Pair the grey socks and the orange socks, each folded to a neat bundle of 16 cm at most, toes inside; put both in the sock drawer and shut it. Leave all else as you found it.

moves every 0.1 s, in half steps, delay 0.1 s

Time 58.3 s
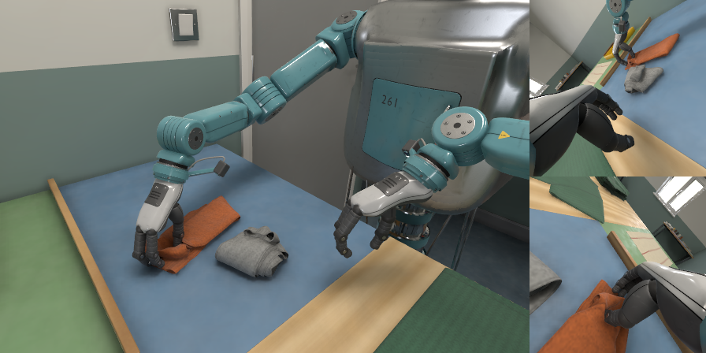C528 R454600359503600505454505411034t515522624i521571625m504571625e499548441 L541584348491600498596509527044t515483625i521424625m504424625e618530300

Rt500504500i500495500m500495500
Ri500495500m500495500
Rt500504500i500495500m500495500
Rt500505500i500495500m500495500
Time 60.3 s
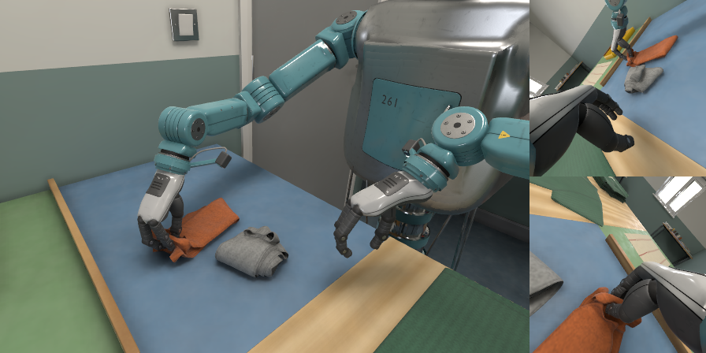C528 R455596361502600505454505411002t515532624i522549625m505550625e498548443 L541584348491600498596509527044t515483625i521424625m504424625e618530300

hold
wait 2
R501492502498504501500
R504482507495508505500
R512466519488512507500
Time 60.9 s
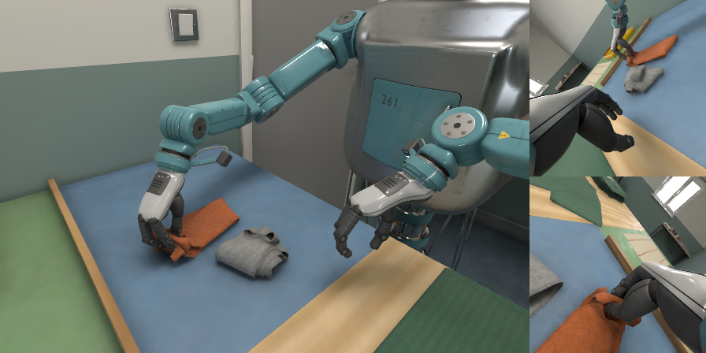C528 R456595361502600503453504412002t515533624i522549625m505551625e498549444 L541584347491600498596509527044t515483625i521424625m504424625e618530300

R522454534483512510500e489526576
R534446554481510512500
R543448568481508512500
R550460581481506512500
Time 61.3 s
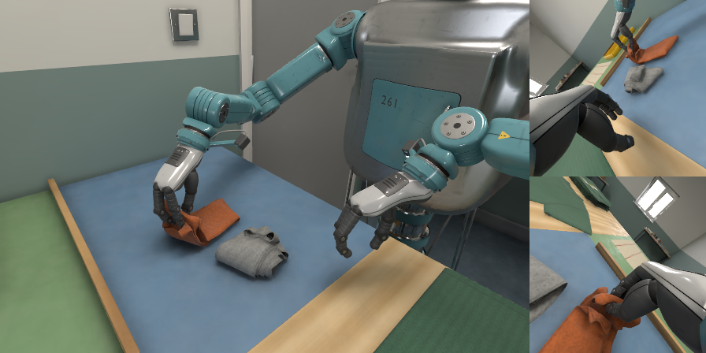C528 R460585369494599491446489417002t515533624i522549625m505551626e497554459 L541584348491600498596509527044t515483625i521424625m504424625e618530300

R552480587481504512500
R553504585480504514500
R548522578480504514500
R540536564483504512500
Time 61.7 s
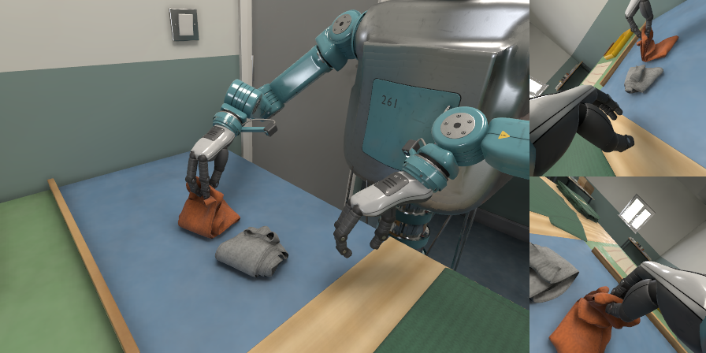C528 R471582386483596477445472422002t515533624i522549625m505551626e502560483 L541584348491600498596509527044t515483625i521424625m504424625e618530300

R531544549483504510500
R521542532487502509500t501507497i499499499m499502499
R514532520492502506500t500494500i500517502m499513500
R504518507t500485500i500522501m500524500
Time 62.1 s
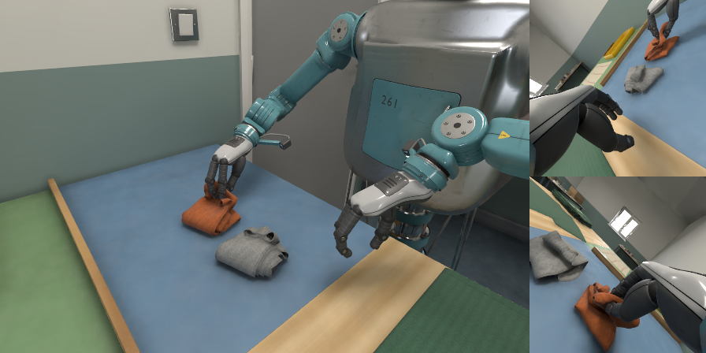C528 R476590395476591467446459427003t515534624i522551626m504553625e513565499 L541584348491600498596509527044t515483625i521424625m504424625e618530300

R500508500498500501500t500483501i499523500
Ri499514499m500513500
R500500500500500500500t500496500
R499498498t500499500
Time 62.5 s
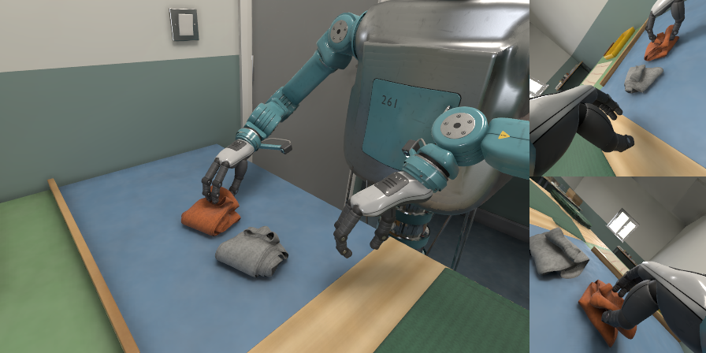C528 R477592396474590466446457427043t515518625i521575626m504576626e516566501 L541584348491600498596509527044t515483625i521424625m504424625e618530300

R499494498
R499484498
R500470500
R500454500
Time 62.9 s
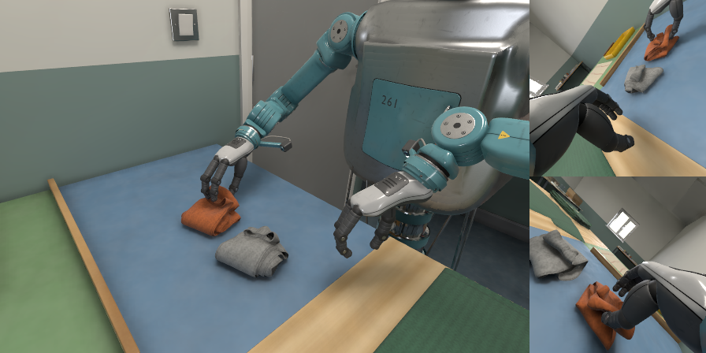C528 R476589395475591466446458427044t515517625i521576626m504577626e515566501 L541584348491600498596509527044t515483625i521424625m504424625e618530300

R500442500
R500450500
R500466500
R500482500
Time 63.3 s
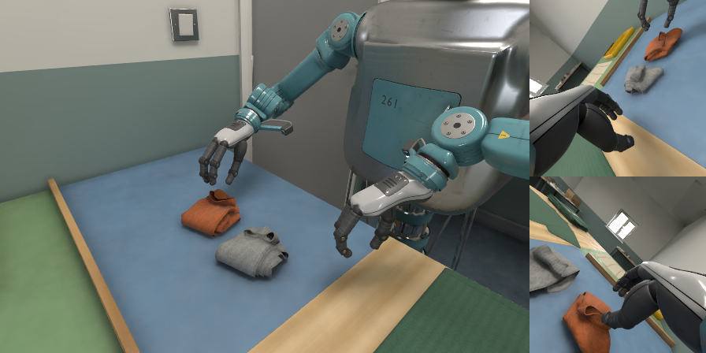C528 R477579395474591466446458427044t515517625i521576626m504577626e511563500 L541584348491600498596509527044t515483625i521424625m504424625e618530300

hold
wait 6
B500500499
B495497491
B484492475
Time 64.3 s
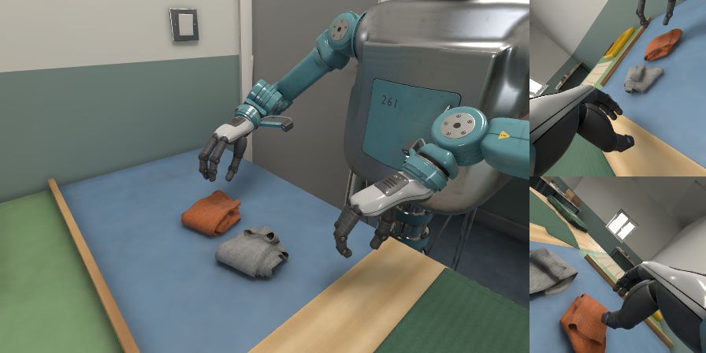C528 R476578395475591466446458427044t515517625i521576626m504577626e510562500 L541584348491600498596509527044t515483625i521424625m504424625e618530300

B473487458
B465484446
L502498502 B462482440
B464483442
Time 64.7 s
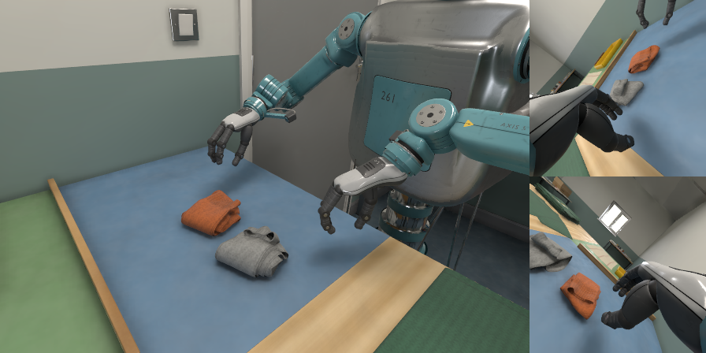C528 R479578421471591469438458434044t515517625i521576626m504577626e524562521 L537584366491600499598509516044t515483625i521424625m504424625e608530310

B470485451
B479490465
B490495484
L498502496500500500500
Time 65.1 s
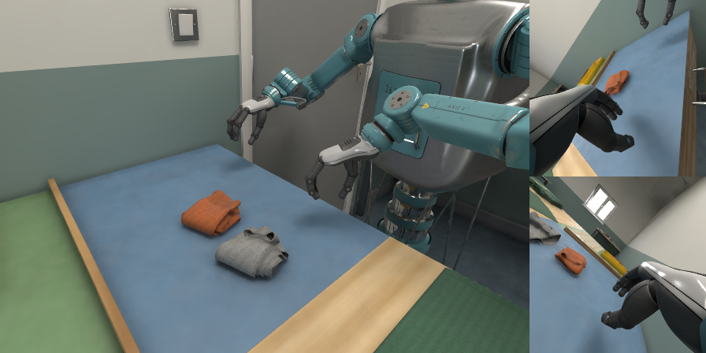C528 R486577454466590474429457444044t515517625i521576626m504577626e546562545 L536584391491600500600509501044t515483625i521424625m504424625e597530324

L498502496
hold
hold
hold
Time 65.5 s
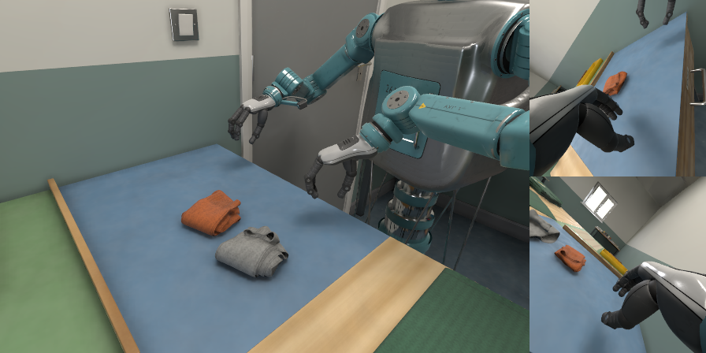C528 R486578454466591474428458445044t515517625i521576626m504577626e547562546 L536584391491600500600509500044t515483625i521424625m504424625e597530324

hold
R512506506502500498500t500503500i500497500m500498500
R528514513504498494500t500506500i500494500m500494500
R553526525508496490500i500494500
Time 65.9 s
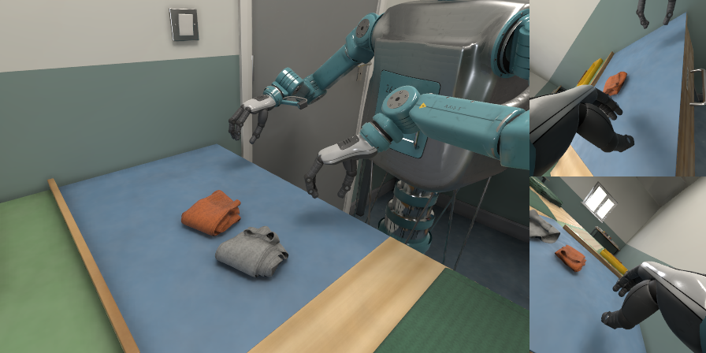C528 R487578454467591475428458444043t515518625i521576626m504576626e547562546 L536584391491600500600509500044t515483625i521424625m504424625e597530325

R569536532510494488500t500501500i500498500m500499500
R579546534510494488500t500506499i500496499m500498499
R579554528508496490500t500502500i500499500m500498500
R572566514500498500500t500503499i500497499
